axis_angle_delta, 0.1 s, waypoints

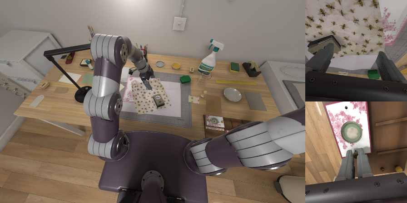R 206 -516 46, 0 0 -100, 100 -3 0, 12. L 499 79 92, 1 -35 -94, 100 -6 3, 94. Base. Camera 8 7 689, 49 6 -87, 13 -99 0

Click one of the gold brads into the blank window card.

right position: -0.1 0.0 -0.4; rotation: -0.45 -0.19 0.87 0.2; gripper: 0.0
left rotation: -0.21 -0.38 -0.90 0.5
base: 0.0 0.0 0.0
